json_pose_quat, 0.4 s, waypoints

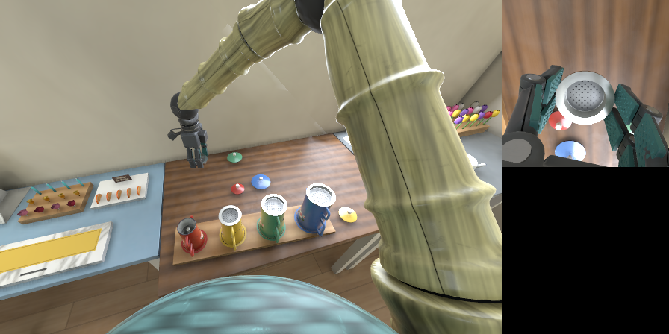R 704 191 967, 1 0 -100, 99 -13 1, 61. Base. Camera 131 -2 1488, 70 -2 -71, -3 -100 0
{"arm": {"position": [0.704, 0.191, 0.967], "rotation": [0.003, 0.751, 0.661, 0.004], "gripper": 0.061}, "base": [0.000, 0.000, 0.000]}

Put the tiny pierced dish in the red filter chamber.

{"arm": {"position": [0.610, 0.193, 0.966], "rotation": [-0.001, 0.586, 0.810, 0.002], "gripper": 0.052}}
